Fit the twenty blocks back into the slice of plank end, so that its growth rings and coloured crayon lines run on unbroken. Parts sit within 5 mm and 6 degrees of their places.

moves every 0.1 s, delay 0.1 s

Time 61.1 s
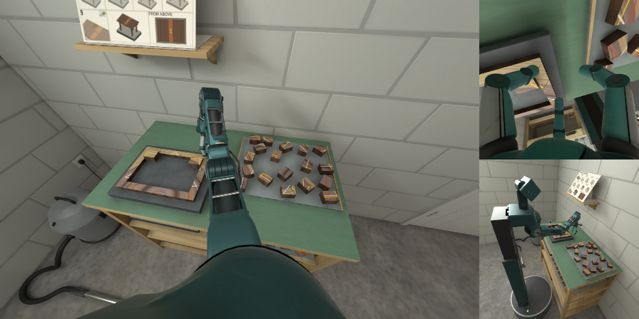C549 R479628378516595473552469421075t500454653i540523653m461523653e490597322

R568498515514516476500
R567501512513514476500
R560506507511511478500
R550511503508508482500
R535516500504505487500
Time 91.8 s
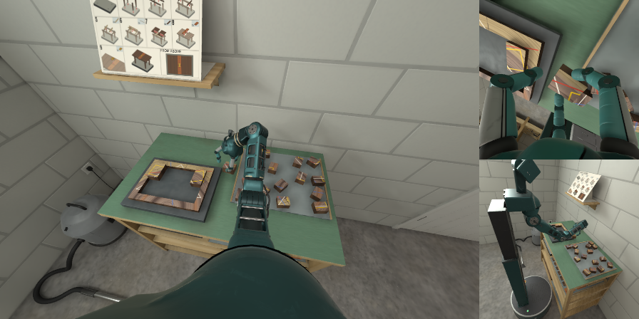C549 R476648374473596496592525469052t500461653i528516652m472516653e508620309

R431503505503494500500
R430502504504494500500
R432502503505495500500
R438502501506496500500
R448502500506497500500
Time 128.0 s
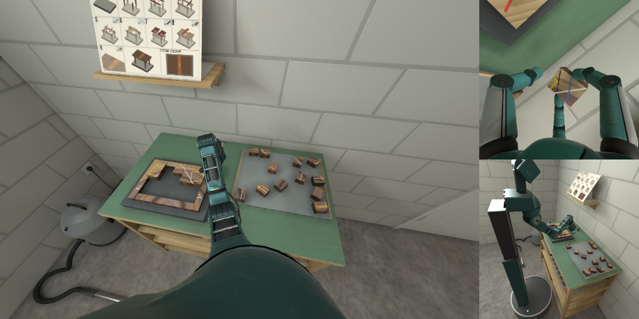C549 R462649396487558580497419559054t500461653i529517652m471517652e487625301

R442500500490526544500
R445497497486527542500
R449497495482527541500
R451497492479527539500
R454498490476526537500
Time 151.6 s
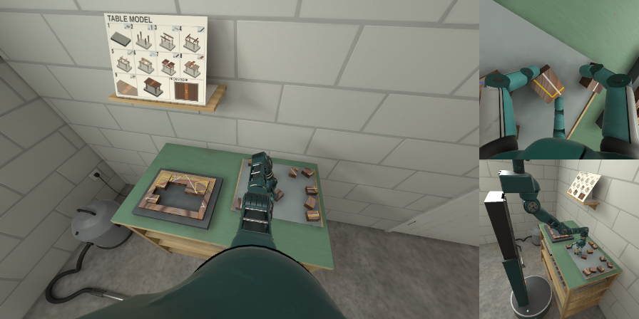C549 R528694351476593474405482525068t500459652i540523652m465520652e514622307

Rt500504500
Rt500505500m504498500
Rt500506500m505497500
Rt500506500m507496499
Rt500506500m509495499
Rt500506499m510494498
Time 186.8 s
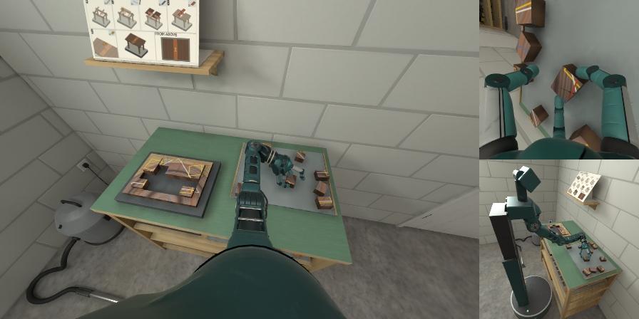C549 R565657358563576486432563538067t500454653i535520652m466520653e510621308

Ri513508500m486508500
Ri507504500m493504500
Ri500500499m500500499
Ri497498500m503498499
hold
Rm502499500
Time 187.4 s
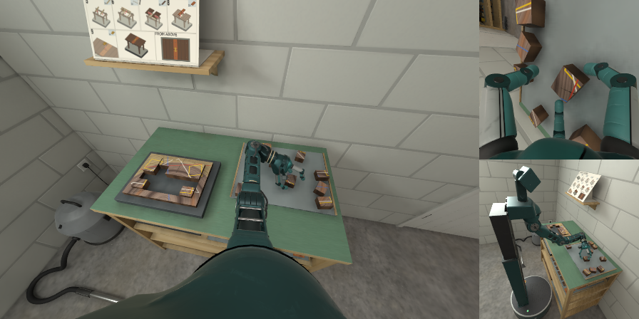C549 R565657358563576486432563538082t500454653i544526652m456525652e510621308

Ri499499500
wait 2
R500493500t500505500i495497500m505497500
R500484500i491495500m509495500
R500475500t500505500i491495500m509495500
R501470500501501500500t500503500i496498500m504497500
R503469504505502499500
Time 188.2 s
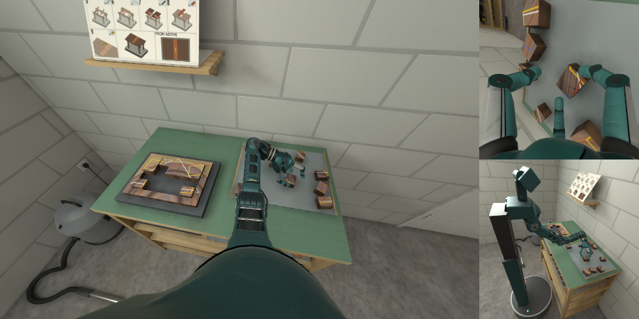C549 R565649358563577486432563538066t500459653i536521652m464521653e510621308

R506473509511504499500t500506499i494496499m507496499
R510479516521506498500t500501500i498499500m502499500
R514485523530509497500
R518489528539512497500
R520491530544515498500
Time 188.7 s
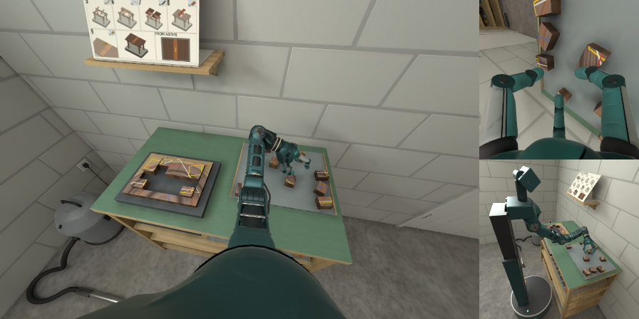C549 R571638368565575510441542569060t500462653i534519652m467519653e514617311

R520493529546518500500
R518495527546520502500
R516498522546522505500
R514500518544524507500
R512501513542527510500
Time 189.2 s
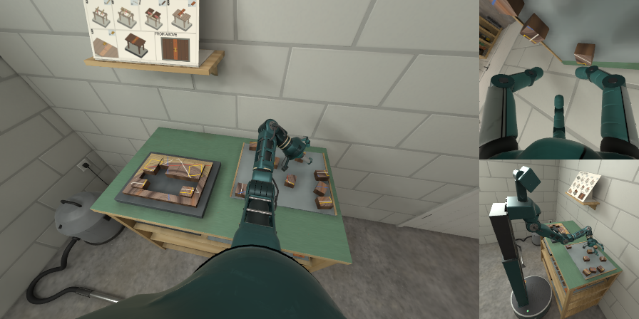C549 R579636381571559537469479593061t500461653i534519652m467519653e519613313

R510500509540529512500
R507501504537531514500
R504502501535533516500
R502501497532535519500
R500501495529536520500
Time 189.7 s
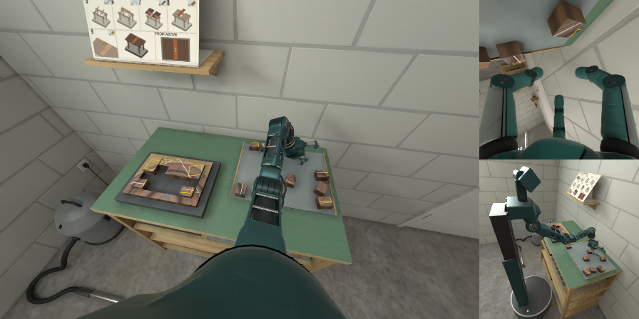C549 R583636383579553530532422554061t500461653i534519652m467519653e525609314

R498502491525538522500
R495502489522539523500
R492503486519540525500
R489503484515540526500
R487504480510541528500
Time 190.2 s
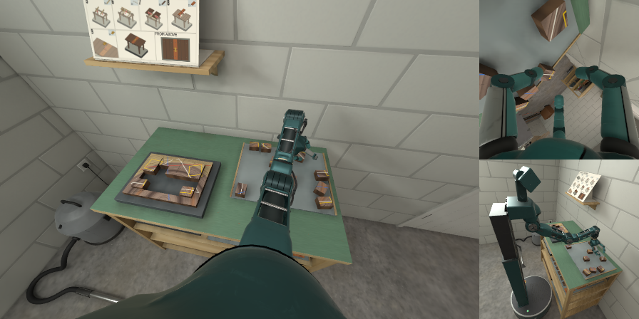C549 R579638377564577502576437485061t500461653i534519652m467519653e532603315

R484505478506541530500
R480508474501540531500
R478510470497538531500
R478511470493532529500
R480512472491526525500
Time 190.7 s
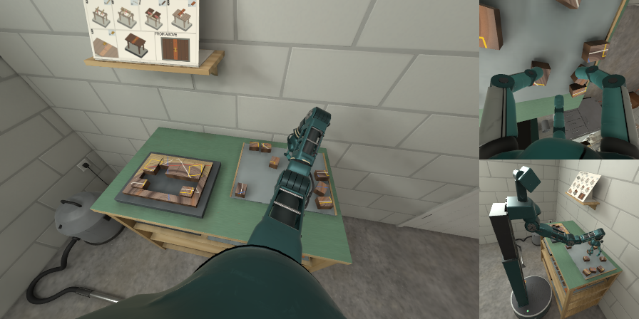C549 R568643363509597476570476433061t500461653i534520652m467519653e543602310

R484514479491518518500
R489516486494511512500
R494514493497506506500
R498512497
hold
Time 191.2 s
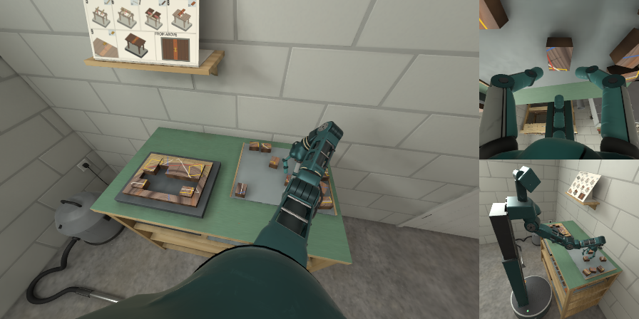C549 R562649356485593468560482422061t500461653i534520652m467519653e545605307

hold
hold
R500500500
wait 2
R501507500500499500500
R501513499
R500516499500499500500
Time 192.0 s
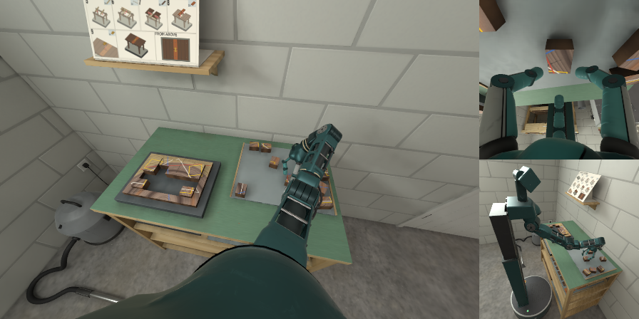C549 R562653356485593467560482422061t500461653i534520652m467519653e545606307

R500514500
R500510500
R500505500
hold
R500501500
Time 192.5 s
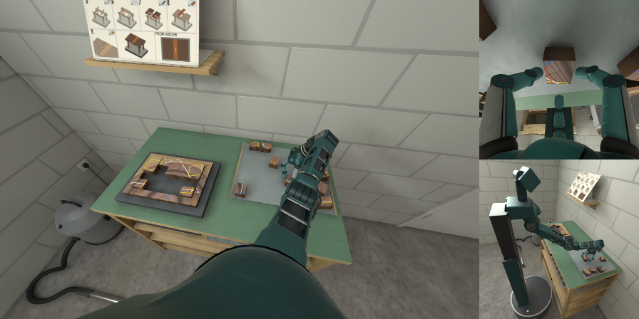C549 R562657356486593467561482423061t500461653i534520652m467519653e545607306

hold
hold
Rt500507500i493496500
hold
Rt500506500
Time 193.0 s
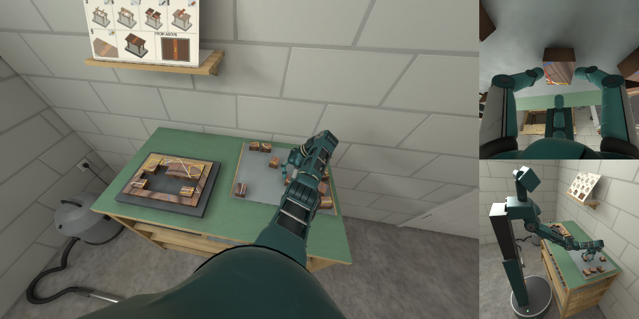C549 R562657356486594468561482423054t500467653i529517653m467519653e545607306

Rt500504500i496498500
Rt500505499i495497500
Rt500507498i493496499
Rt500508497i491495498
Rt500509497i490494497
Rt500509497i488493496
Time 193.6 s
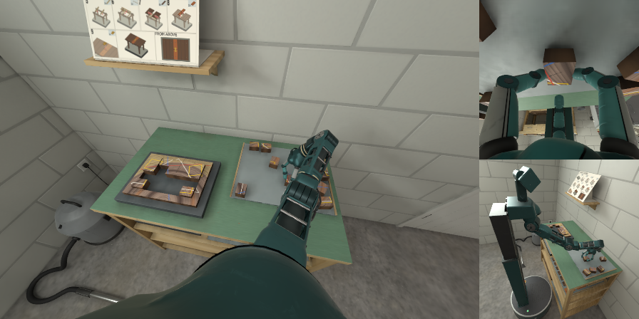C549 R562657356486594468561482423052t500469652i529517653m467519653e545607306

Rt500509497
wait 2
R500493500
R500485500
R500476500
R499473502501499499500
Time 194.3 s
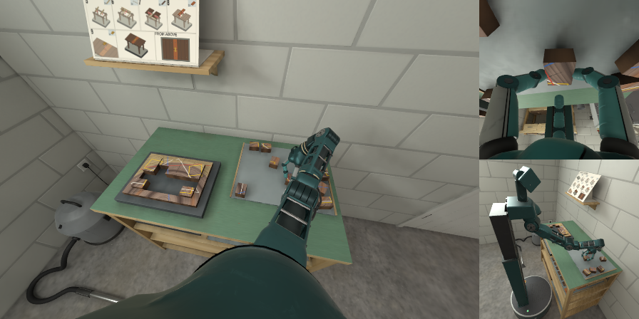C549 R562652356486593467561482423052t500469652i529517653m467519653e545606307

R494474508503496498500
R488478517505492497500
R479481527507486496500
R471482536510480494500
R462483542513474492500
